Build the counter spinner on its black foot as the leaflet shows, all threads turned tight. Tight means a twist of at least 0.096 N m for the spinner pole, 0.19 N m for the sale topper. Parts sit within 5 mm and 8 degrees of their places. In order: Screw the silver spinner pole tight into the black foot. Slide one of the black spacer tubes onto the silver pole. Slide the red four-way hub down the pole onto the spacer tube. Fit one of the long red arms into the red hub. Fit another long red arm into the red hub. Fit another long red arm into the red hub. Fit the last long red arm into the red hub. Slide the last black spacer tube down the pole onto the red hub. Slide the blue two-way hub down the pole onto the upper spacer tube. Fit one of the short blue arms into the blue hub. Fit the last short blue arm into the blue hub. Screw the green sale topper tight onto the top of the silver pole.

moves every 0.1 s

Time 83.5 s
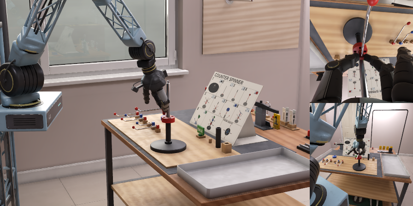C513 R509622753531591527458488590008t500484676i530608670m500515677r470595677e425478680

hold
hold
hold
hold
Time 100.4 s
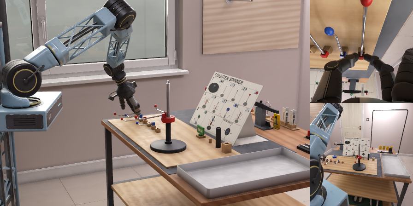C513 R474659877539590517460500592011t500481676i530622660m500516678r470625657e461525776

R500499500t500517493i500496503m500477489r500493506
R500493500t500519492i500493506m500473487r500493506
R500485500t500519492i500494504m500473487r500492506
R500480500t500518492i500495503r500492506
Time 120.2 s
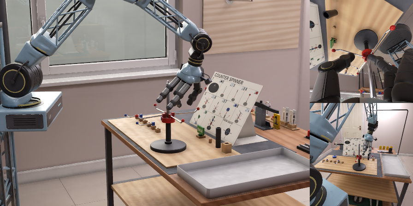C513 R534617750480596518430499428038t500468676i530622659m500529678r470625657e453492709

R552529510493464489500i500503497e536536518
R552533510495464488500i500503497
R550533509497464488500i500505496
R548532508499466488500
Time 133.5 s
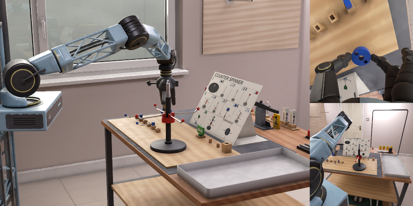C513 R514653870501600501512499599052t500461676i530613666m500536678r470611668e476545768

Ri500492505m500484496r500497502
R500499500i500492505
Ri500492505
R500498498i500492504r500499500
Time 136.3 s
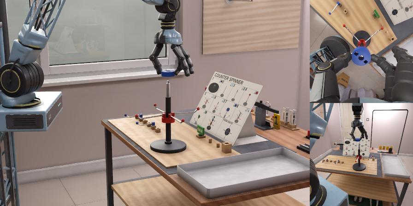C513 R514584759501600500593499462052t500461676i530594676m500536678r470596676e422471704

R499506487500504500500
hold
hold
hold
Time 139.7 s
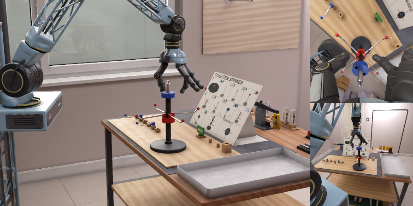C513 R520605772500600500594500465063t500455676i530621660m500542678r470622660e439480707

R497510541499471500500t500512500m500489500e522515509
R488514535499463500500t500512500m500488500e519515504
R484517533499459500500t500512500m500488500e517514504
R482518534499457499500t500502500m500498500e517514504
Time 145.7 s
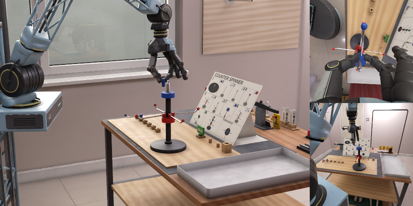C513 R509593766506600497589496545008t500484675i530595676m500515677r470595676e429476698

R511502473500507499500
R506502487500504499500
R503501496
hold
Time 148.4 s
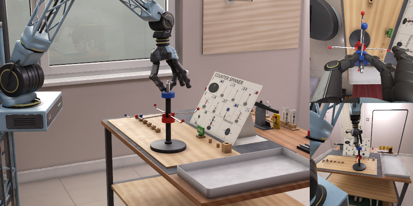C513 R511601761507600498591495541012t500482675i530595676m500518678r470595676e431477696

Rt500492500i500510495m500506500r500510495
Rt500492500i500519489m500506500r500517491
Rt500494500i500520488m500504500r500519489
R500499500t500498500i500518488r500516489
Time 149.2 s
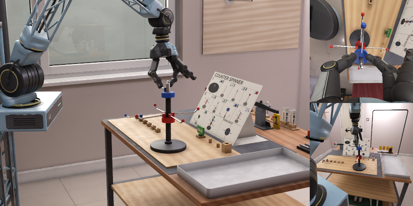C513 R511596762507600498591495542026t500474676i530624658m500523678r470623659e428475696

R491478525499489500500i500501499e497497506
R486485542499482501500r500501499e506501510
R483494553499478501500r500504497e515506513
R482502555499476501500e520510515
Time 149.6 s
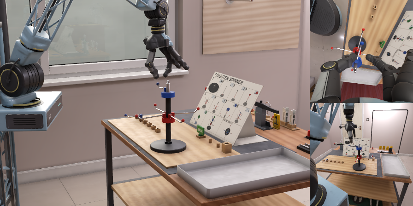C513 R505589778507600498578496562026t500474676i530624657m500523678r470623659e430476700

R482512553500476500500r500502498e525514517
R484521551500478500500e529517518
R484529549500479500500e533520521
R484534548500479500500
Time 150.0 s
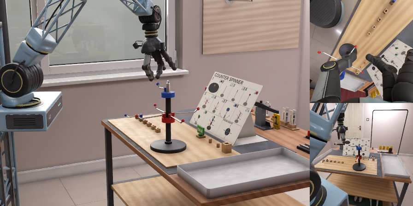C513 R498597801507600499553497585026t500474676i530625657m500523678r470625657e442483708

R484537547500479500500
R485537547500479500500
R485536547500479500500e530529532
R484536547500480500500e528531533
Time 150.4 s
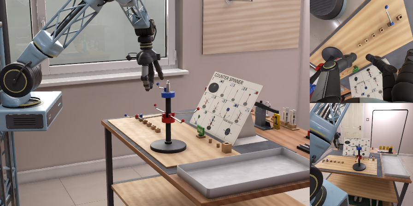C513 R492614821507600500523499597026t500474676i530625657m500523678r470625657e456495722

R484536547500480499500e524531535
R484536547501479499500
R484535547501479499500
R485536546500480499500
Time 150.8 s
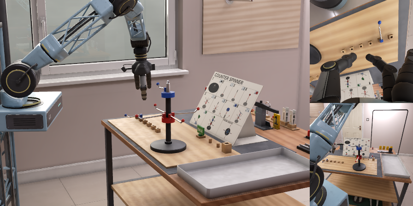C513 R485629842507600501492499600026t500474676i530625657m500523678r470625657e466509739

R485535547500480499500e515536541
R486534545500480500500
R489527535501484500500
R492518523501490499500
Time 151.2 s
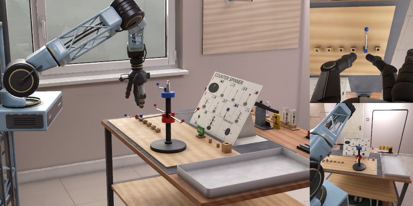C513 R479644861506600502465500594026t500474676i530625657m500523678r470625657e471524756

R496508511501495499500
hold
hold
hold
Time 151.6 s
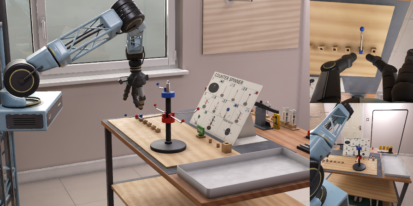C513 R478646864507600503461500592026t500474676i530625657m500523678r470625657e471526759

hold
hold
R502505501
R503512501
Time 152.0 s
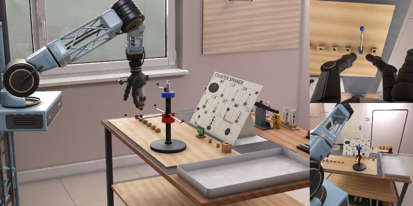C513 R478648864507600503461500592026t500474676i530625657m500523678r470625657e471526759

R504521502
R505525501e507518505
R503522501
R502516501t500501500m500499500
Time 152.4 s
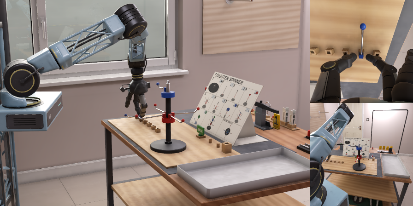C513 R480657865506600503461500592026t500474676i530625657m500523678r470625657e474533761

R500507501t500504500m500496500
hold
R500500499t500504500m500496500
Rt500504500m500496500
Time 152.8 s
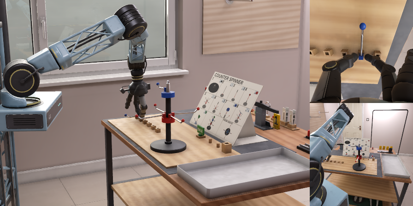C513 R480658865507600503461500592018t500478675i530625657m500519678r470625657e474533762

Rt500504500m500496500
Rt500504500m500496500
Rt500504500m500496500
R500499500t500499500m500499500
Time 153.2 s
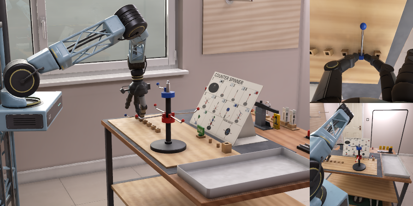C513 R480658865507600503461500592011t500481676i530625657m500516678r470625657e474533762

R500492500t500506498i500497502m500490496r500497503
R500485500t500513494i500494505m500479490r500493506
R500481500t500519492i500493506m500473486r500493506
R500482499i500492506m500474487r500492506
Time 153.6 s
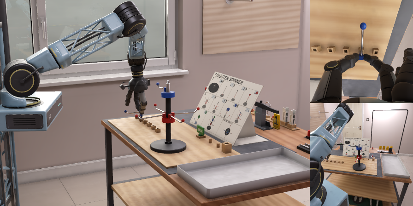C513 R480652865507600503461500592008t500483675i530619662m500514677r470619662e473530761

R500489500i500492506m500474487r500492506
R500496500i500492506r500492506
Ri500492505r500492505
Ri500492505r500492505
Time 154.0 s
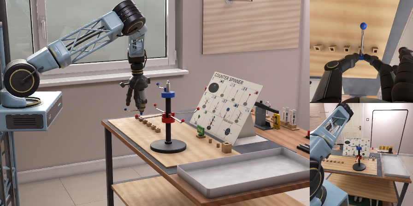C513 R480651865507600503461500592008t500483675i530608669m500514677r470608669e472529760

R500498499500501500500i500492505r500492505
R503493494500505500500i500492505r500492505
R506485486500511500500i500493504e499488487
R511472476500520500500e496478478
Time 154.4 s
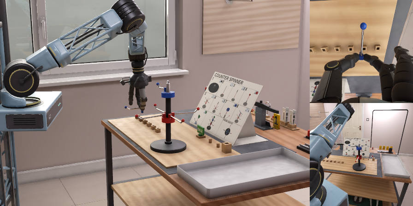C513 R482646861507600502472500596008t500483675i530600675m500514677r470600674e472526757

R514463467500527501500
R516457463500531501500
R517456462500532501500
R518457462499533501500i500498500e482465470
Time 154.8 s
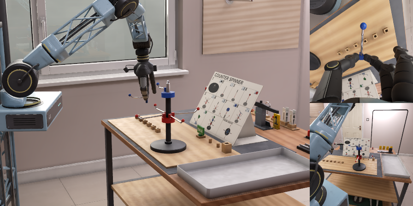C513 R489628845507600500518499598008t500483675i530598675m500514677r470600675e466510745

R517457462499533501500e481468471
R517457462500532501500i500498501e479469472
R517457462500532501500e477470474
R518457462499532501500e476471477
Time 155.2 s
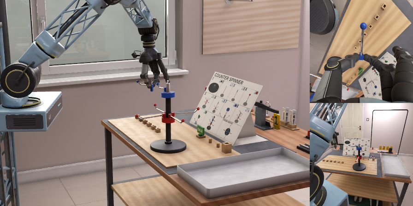C513 R496609828505600498562498578008t500483675i530596676m500514677r470599675e456496732

R518457462499532501500e475473479
R517457462500533501500e474475480
R518459461500533501500e475478481
R519465461500533501500e477481485
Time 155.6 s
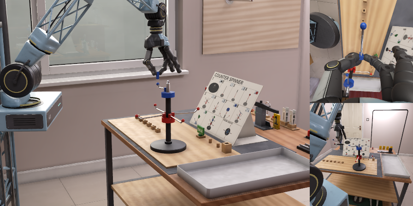C513 R504591811503600497592499539008t500483675i530596676m500514677r470599675e445485723

R520472461500535501500e480484488
R521481461499537500500e484488490
R522488460499538500500e488492492
R523495460499539500500e491495493
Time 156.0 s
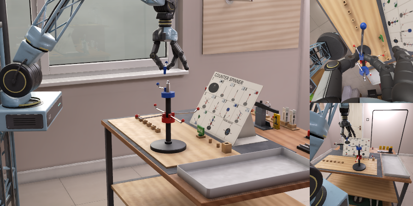C513 R513584794500600496599499483008t500483675i530596676m500514677r470599675e437479718

R523498460500540500500e494496494
R521500461500540500500e496497495
R520501463499540500500e497498496
R518500466499540500500e497498497
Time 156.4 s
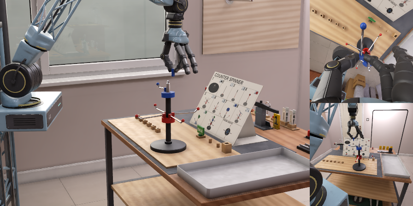C513 R522584778497600497571500430008t500483675i530596676m500514677r470599675e435478715

R517500468500540500500e497498498
R515499469500540499500e496498498
R512500470499540499500e496498498
R508500472499541500500
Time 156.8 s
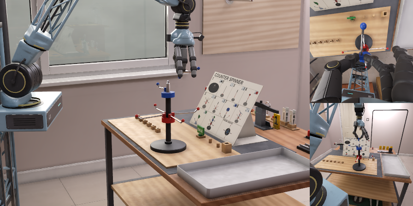C513 R528584764496600499517500402008t500483675i530596676m500514677r470599675e434477714

R504500473500541500500
R499500475500540500500
R495499477499540499500
R491499478499540500500
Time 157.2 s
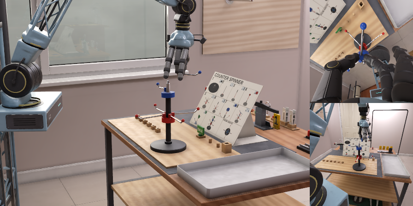C513 R527584754497600502457500410008t500483675i530596676m500514677r470599675e429474715

R487501480500540500500
R484509486499539500500e485492502
R481517495498537501500
R482521503498528502500
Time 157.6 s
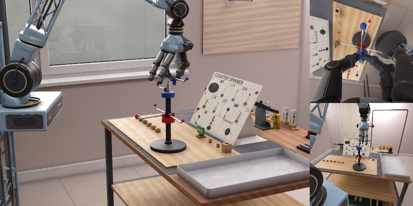C513 R520589749497600503415499447008t500483675i530596676m500514677r470599675e422470716

R485520507498519502500
R491514506499511502500e501501510
R496506502
hold
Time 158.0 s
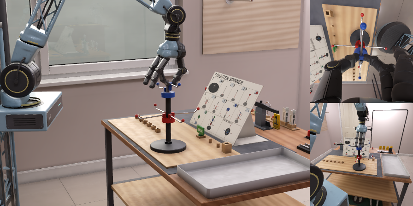C513 R516594751495600502409497459008t500483675i530596676m500514677r470599675e422471720

R500499499500500500500
R500500500
hold
hold
R500500500
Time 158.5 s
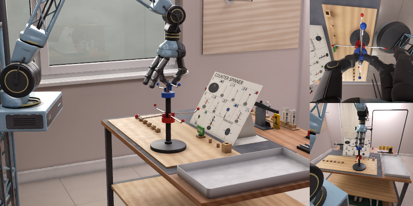C513 R516594751495600502409497459008t500483675i530596676m500514677r470599675e422471720

R500503501
R500506501
R500508501
R500508500500499500500
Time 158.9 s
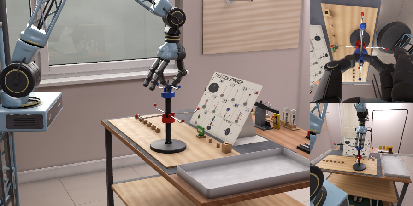C513 R516597752495600502409497459008t500483675i530596676m500514677r470599675e423471720

R500506500
R499503500
R499501500
hold
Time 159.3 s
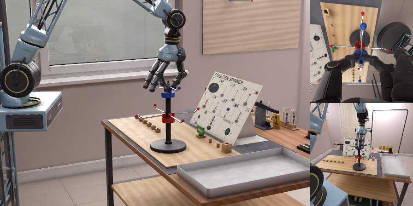C513 R516598752495600502409497459008t500483675i530596676m500514677r470599675e424471720

hold
R500503500500501500500
R500505500
R500506500500501500500
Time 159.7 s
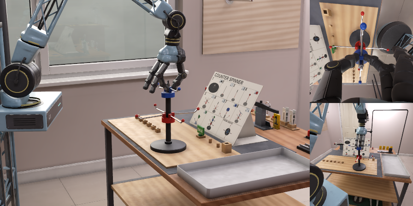C513 R516599752495600502409497459008t500483675i530596676m500514677r470599675e424472720

R500505499500501500500t500513494i500499500m500480491e501500505
R499503499500501500500t500504498m500493497e500500506
R499501501500501500500t500499500i500501500m500501500e500500504
R500500500i500501500
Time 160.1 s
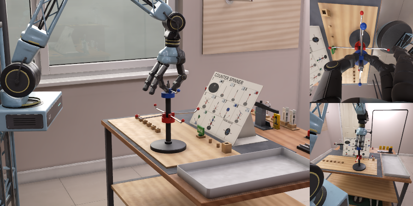C513 R516601752495600502408497461011t500482675i530596676m500516678r470599675e425472722

Rt500499500
Rt500499500m500500499
Rt500497500m500502500
Rt500493500i500509495m500507500r500508495
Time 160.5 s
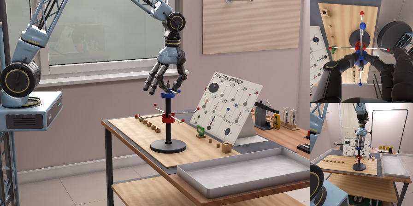C513 R516601752495600502408497461015t500480675i530596676m500517677r470600675e425472722

Ri500516491r500514491
Rt500496500i500520487r500519487
R500497500i500516489r500515489
R500492500i500513490r500511491
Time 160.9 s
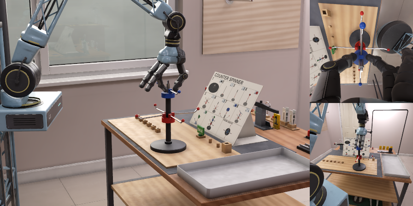C513 R516600752495600502408497461025t500475675i530617663m500523678r470619662e425472722

R501486500500498500500t500496501i500509493m500504501r500507494
R503479500500495500500t500493501m500507501
R507478503500489500500t500490500m500510500
R512485507500478500500t500488500i500501499m500511500r500501499
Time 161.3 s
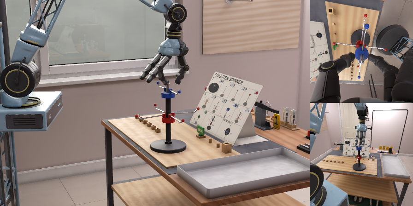C513 R518591752495600502414497449040t500468676i530624657m500531678r470624657e422471722

R517495510500467499500t500488500m500512500
R520500512500461499500t500487500m500512500
R520501514500459499500t500488500m500511500
R520501514501458499500
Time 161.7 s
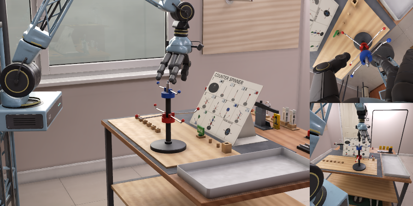C513 R527591758496600499457497410068t500454676i530623658m500545678r470624657e430474722

R520501513501458499500e519511493
R520501512501459498500m500502500e519512491
R521502513502459498500
R520502514502458499500
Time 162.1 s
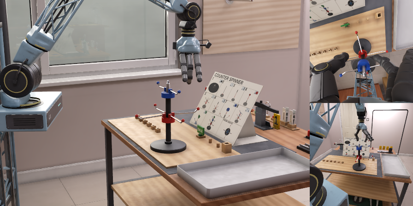C513 R536591763499600499519499402073t500451676i530623658m500547678r470624657e438480718

R519502513501458499500
R517504514501458499500
R516506515501459499500
R514508515501459500500e521517491
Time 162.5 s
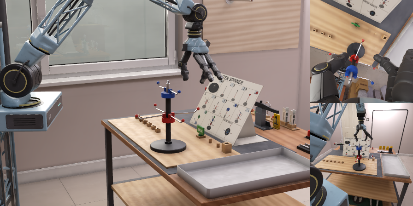C513 R543593770501600499573499432073t500451676i530623658m500547678r470624657e447486717

R513510515501458500500
R511512515501458500500
R509513516501459500500
R507515516501459500500
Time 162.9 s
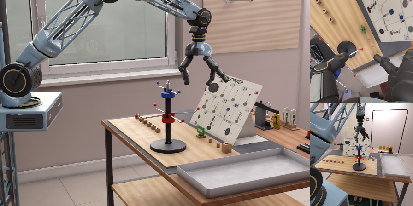C513 R548599776500600500599500489073t500451676i530623658m500547678r470624657e456494714

R506517516501458500500e519520494
R505518517500458499500e519521494
R504518517500458499500
R504518517500458500500
